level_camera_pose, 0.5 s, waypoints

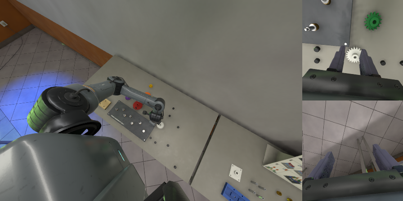R 145 833 -495, 0 100 0, -59 0 81, 94. L 31 836 139, 0 100 0, 63 0 78, 37. Base. Head 54 69. Camera 928, 0 93 36, 100 0 0
R536708126500600500441500581094 L508709285500600500563500578037 B500500500 E500500

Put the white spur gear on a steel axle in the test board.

L521719280500600500563500578037 E499500
